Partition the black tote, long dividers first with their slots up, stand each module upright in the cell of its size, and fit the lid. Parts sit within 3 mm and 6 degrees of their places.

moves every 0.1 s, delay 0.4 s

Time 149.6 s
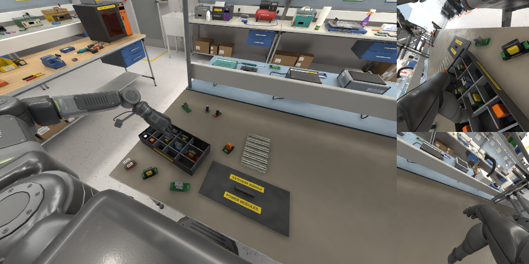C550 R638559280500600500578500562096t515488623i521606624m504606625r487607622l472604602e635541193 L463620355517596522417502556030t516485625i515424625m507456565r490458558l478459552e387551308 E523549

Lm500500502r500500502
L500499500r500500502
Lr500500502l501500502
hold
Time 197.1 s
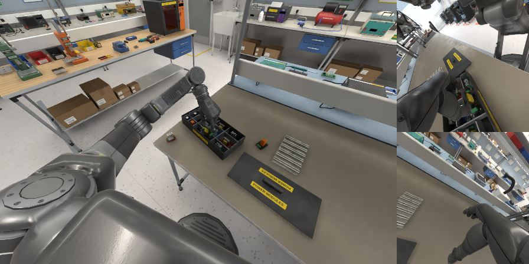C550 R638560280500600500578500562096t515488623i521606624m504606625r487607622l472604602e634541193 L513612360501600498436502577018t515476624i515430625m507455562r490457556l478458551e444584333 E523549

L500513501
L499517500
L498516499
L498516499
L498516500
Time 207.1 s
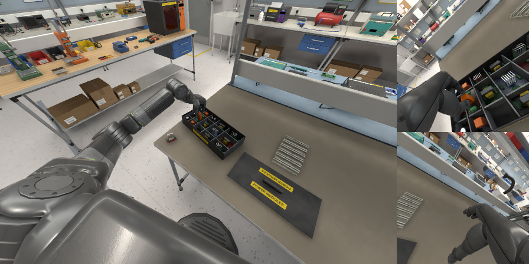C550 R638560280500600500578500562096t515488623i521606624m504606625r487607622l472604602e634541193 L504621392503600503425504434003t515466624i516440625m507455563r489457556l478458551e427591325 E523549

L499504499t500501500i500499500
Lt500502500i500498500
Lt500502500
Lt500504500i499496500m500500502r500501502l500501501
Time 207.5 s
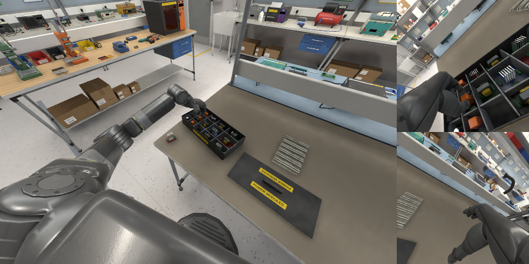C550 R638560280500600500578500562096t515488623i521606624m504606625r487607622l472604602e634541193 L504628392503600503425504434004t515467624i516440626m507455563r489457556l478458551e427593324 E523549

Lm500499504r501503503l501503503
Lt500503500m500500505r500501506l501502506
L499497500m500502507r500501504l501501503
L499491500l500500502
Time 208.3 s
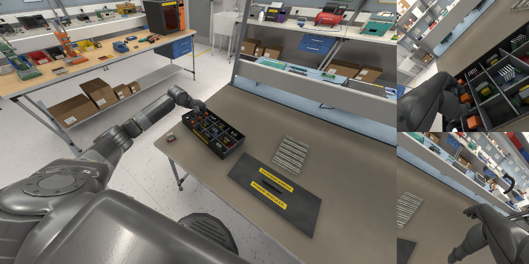C550 R638560280500600500578500562096t515488623i521606624m504606625r487607622l472604602e634541193 L504628392503600503425504434012t515472624i515434626m507456570r490460561l479460555e427593323 E523549

L458490469500505501500r500500502
L448497461499507501500r500500502
L446499459499507500500l501500501
L445500459499507500500
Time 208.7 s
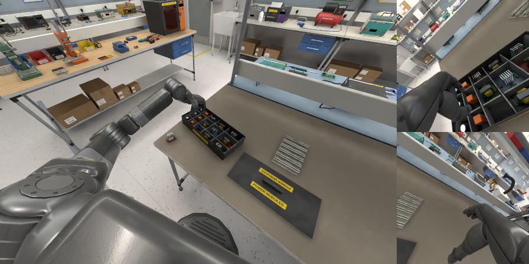C550 R638560280500600500578500562096t515488623i521606624m504606625r487607622l472604602e634541193 L501619390503600503424504435021t515479624i515427626m507457574r490460564l478460557e425591324 E523549

L448501460499507501500
L456503466498506501500
L467507474498505501500
L480511485
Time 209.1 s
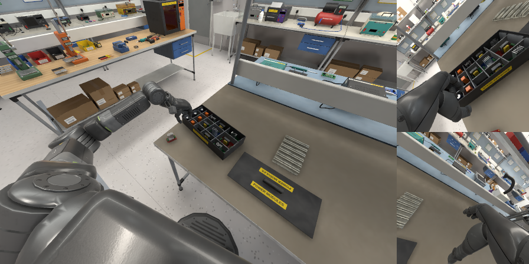C550 R638560280500600500578500562096t515488623i521606624m504606625r487607622l472604602e635541193 L482617375503600503419504442022t515479624i515427626m507457574r490460566l479460559e404585314 E523549

L491512494
L498509498
hold
hold
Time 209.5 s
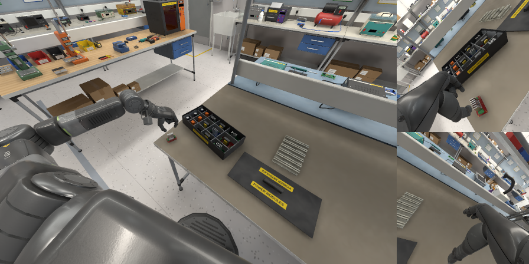C550 R638559280500600500578500562096t515488623i521606624m504606625r487607622l472604602e635541194 L466619362502600502415502448022t515479624i515427626m507457574r490460566l479460560e386569302 E523549

hold
hold
hold
L501500501
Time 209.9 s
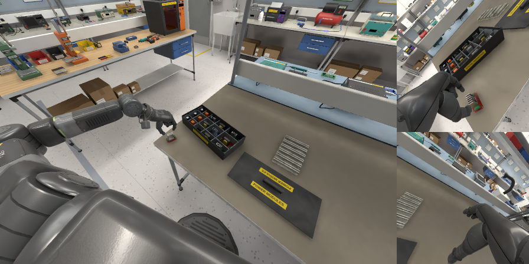C550 R638560280500600500578500562096t515488623i521606624m504606625r487607622l472604602e635541193 L465622361502600501414502448022t515479624i515427626m507457574r490460566l479460560e384567300 E523549

hold
L501500501
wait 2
L500505501
L500510501
L500513501
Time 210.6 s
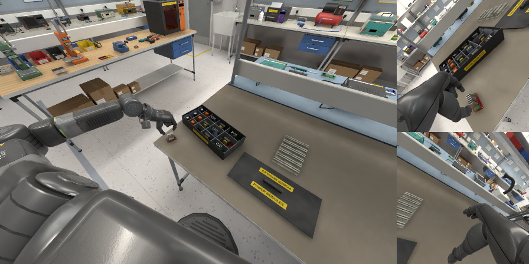C550 R638560280500600500578500562096t515488623i521606624m504606625r487607622l472604602e635541193 L465622361502600501414502448022t515479624i515427626m507457574r490460566l479460560e384567300 E523549

L500512501t500498500i500504500
L500510500t500495500i500506500
L500507500i500506500
L500504500t500496500i500507499
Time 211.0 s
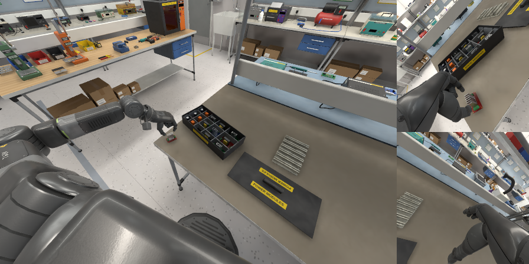C550 R638560280500600500578500562096t515488623i521606624m504606625r487607622l472604602e635541193 L465624362502600501414502448022t515479624i515427626m507457574r490460566l479460560e385568300 E523549

Lt500496500i500507499
L500500500t500501500i500501500
Lt500495499i501505499l500500499
Lt501489497i502511497m500500497r500500497l500500497
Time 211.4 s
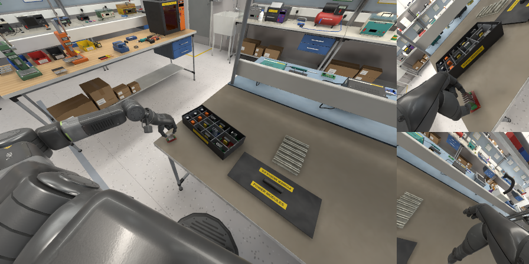C550 R638560280500600500578500562096t515488623i521606624m504606625r487607622l472604602e635541193 L465628362502600501414502448015t515475624i515433626m507457574r490460566l479460560e385570300 E523549

L500495500t501485497i502514496
L500487500t501486497m500500497r500500497l501500497
L501474501i502514496m500500497r500500497l501499498
L501463501500501499500t501486496m500500497l501499498
L505460502500506500500m500500497r500500497l500500498
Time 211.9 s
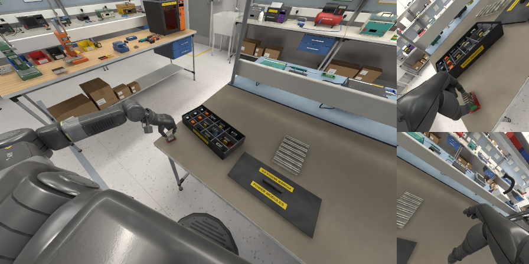C550 R638560280500600500578500562096t515488623i521606624m504606625r487607622l472604602e635541193 L465628362502600501414502448013t515474624i515435625m507457573r490460565l479460558e385571300 E523549

L512467504500513500500
L521478507500522500500m500500497r500499497l500500498
L527489509500529500500
L531496510500533500500m500500497r500499498l500499498
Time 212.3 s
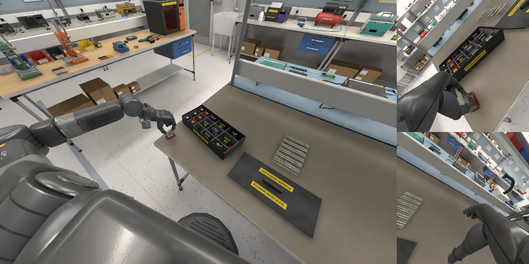C550 R638560280500600500578500562096t515488623i521606624m504606625r487607622l472604602e635541193 L465620362502600501414502448012t515473624i515436625m507457569r490460561l479460555e384567300 E523549

L532498509500534500500
L532499509500534500500
L532499509500534500500m500499499r500499499l500499499
L531499509500534500500
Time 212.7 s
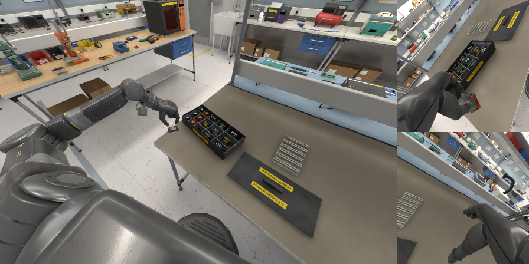C550 R638559280500600500578500562096t515488623i521606624m504606625r487607622l472604602e635541194 L472610364502600501404502473012t515473624i515435625m507457566r490459558l479460553e392575308 E523549

L531499509500535500500
L531499509500535500500r499498499
L531499509500534500500
L526501508501528500500
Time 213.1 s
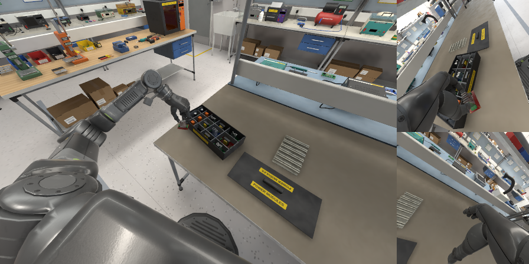C550 R638560280500600500578500562096t515488623i521606624m504606625r487607622l472604602e635541193 L485610367502600499402502519012t515473624i515435625m507456564r490459557l478459551e411583321 E523549

L517505505501519500500
L508506502501511500500
L502503500
hold
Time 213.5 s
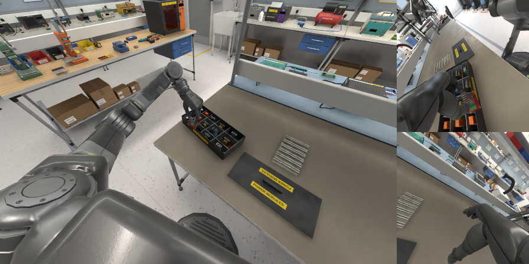C550 R638560280500600500578500562096t515488623i521606624m504606625r487607622l472604602e634541193 L497610371502600498422503563012t515473624i515435625m507456563r490457556l478458551e434581333 E523549

hold
hold
hold
hold
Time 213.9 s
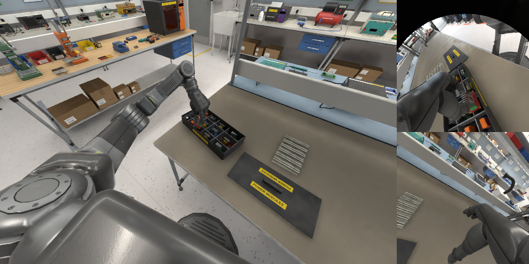C550 R638560280500600500578500562096t515488623i521606624m504606625r487607622l472604602e634541193 L502612372502600498435502576012t515473624i515435625m507456563r490457556l478458551e443579336 E523549

hold
L498499499
hold
L498499499
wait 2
L500502500500500499500t502488497i502513496
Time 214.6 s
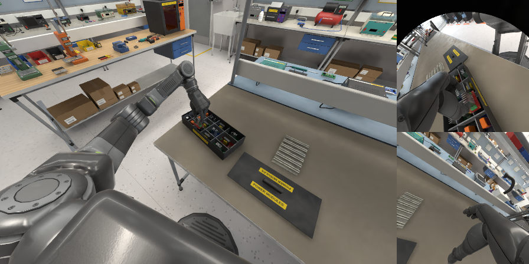C550 R638560280500600500578500562096t515488623i521606624m504606625r487607622l472604602e634541193 L502612372502600498435502576012t515473624i515435625m507456563r490457556l478458551e443579335 E523549

L500506501501500498500t502491498i501510497
L500509500t501492498i501509498
L499510499t501493498i501507498
L498511498t500494499i501506499r500501501l501501501
L497513498t500495499m499500501r500501502
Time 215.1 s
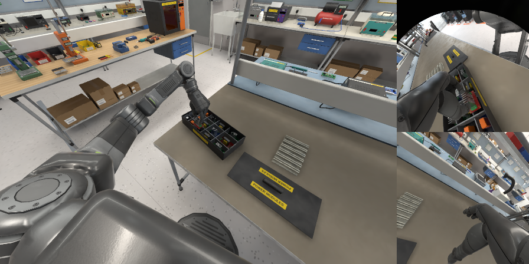C550 R638560280500600500578500562096t515488623i521606624m504606625r487607622l472604602e634541193 L502613372502600498435503576012t515473624i515435625m507456563r490457556l478458551e443579335 E523549

L498516499i501505499m499500502l501501502
L499517500t500495499m500500503r500500502
L500516500l500500502
L500514499t500497499i500504499m500500501l500500501
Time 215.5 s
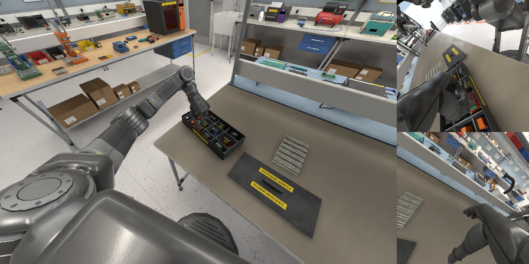C550 R638560280500600500578500562096t515488623i521606624m504606625r487607622l472604602e634541193 L502617372503600499435503576013t516474624i515435626m507456563r490457556l478459551e442581334 E523549

L500511499t500499500i500501500m500500499r500500499l500500499
L499507499t500501500i500499500
Lt500501500i500499500
Lt500502500i500498500
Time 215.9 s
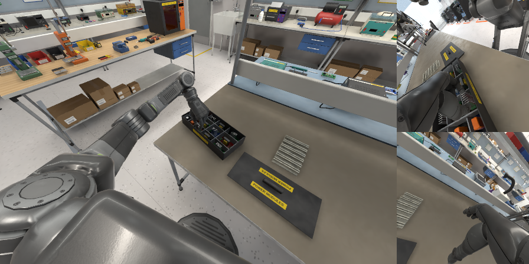C550 R638560280500600500578500562096t515488623i521606624m504606625r487607622l472604602e634541193 L502624372503600499435503576014t516474624i516435626m507456566r490458559l478459553e442584333 E523549

L499499500t500502500i500497500
Ll500500501
Lt500501500i500497500m500501503r500500502l501501502
Lt500499500l501501502
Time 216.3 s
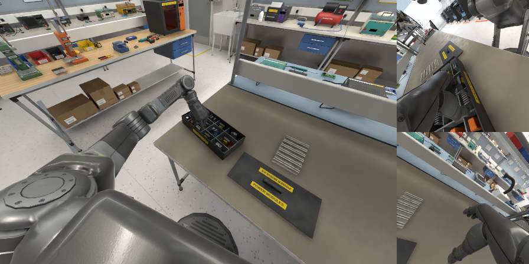C550 R638560280500600500578500562096t515488623i521606624m504606625r487607622l472604602e634541193 L502627372503600499435503576016t515476624i515433626m507456565r490458558l478459552e443585333 E523549

Lt500499500
Lt500501500r500501501l500500501
Lt500501500r500501501
hold
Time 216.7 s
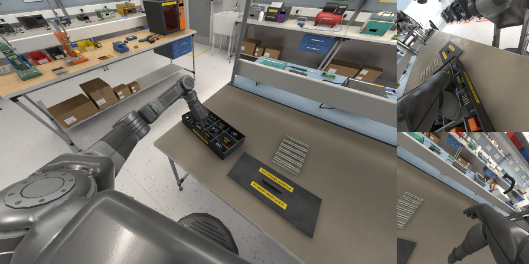C550 R638560280500600500578500562096t515488623i521606624m504606625r487607622l472604602e634541193 L502627372503600499435503576018t515477624i515430626m507457566r490458559l478460554e443585333 E523549

L499494499
L499488499
L498481500t500499500m500500502r500500501l501500501
L499477500m500500504r500500502l500500502
L499478500m500500505r500501503e497489504
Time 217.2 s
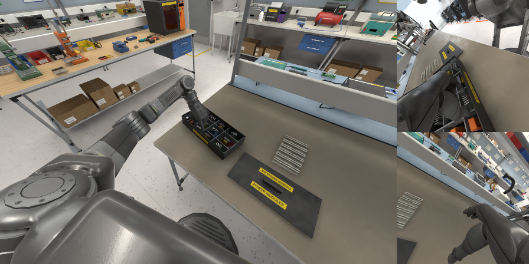C550 R638560280500600500578500562096t515488623i521606624m504606625r487607622l472604602e634541193 L502627372503600499435503576018t516477624i515430626m507457568r490459560l478460555e443585333 E523549

L499482499i500501499r500501503l500500502
L499489500t500501500r500500502
Lm500499501r500500502l500500502
L499499500r500500502
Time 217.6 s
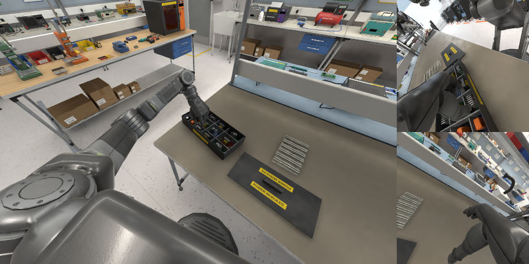C550 R638560280500600500578500562096t515488623i521606624m504606625r487607622l472604602e634541193 L502619372503600500435503576018t516476624i515429626m507457571r490459562l478460556e442583334 E523549

Ll501500501
hold
Li500498501m499500501
Lt499507501i501491502m499499507
Lt499519502i501479502m498489532l500501500
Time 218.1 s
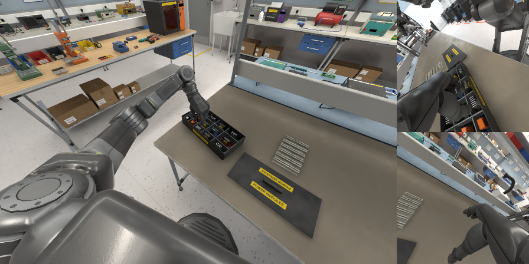C550 R638560280500600500578500562096t515488623i521606624m504606625r487607622l472604602e634541193 L502616372503600499435503576018t515477624i515430625m507456574r490460566l478460559e442580335 E523549

Lt500527500i504472499m498461547
Lt501526498i504477498m500448540
Lt500517497i507486497m502453517
Lm502473502
Lt500503499m501488499
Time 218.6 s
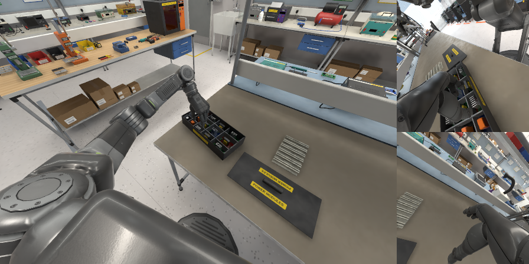C550 R638560280500600500578500562096t515488623i521606624m504606625r487607622l472604602e634541193 L502616372503600499435503576042t515490626i516413627m505452597r490460566l479461559e442581335 E523549

hold
L500499498500499500500t500493501i500501500m500503500
L506499492500495500500t500487501i500507500m500510500
L514499484500490500500t500485501i500509500m500512500
